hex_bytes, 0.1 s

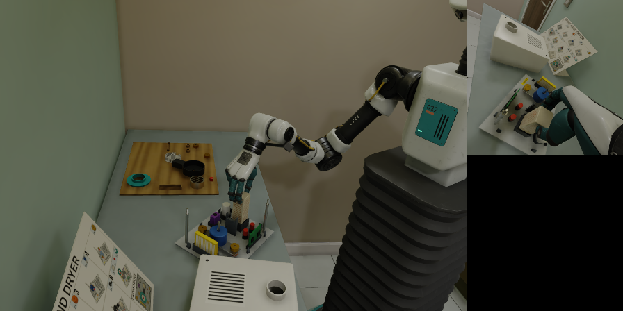R 76 634 903, 0 100 -1, -58 0 -82, 32, tips 13 23 124, 23 70 125, 6 71 125, -10 43 56, -22 42 50. Base. Camera 761, 4 48 88, 100 -8 0

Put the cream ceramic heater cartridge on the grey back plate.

7FF7FC81C800800800D0E800800800800800800800800800800800800800800800800800800
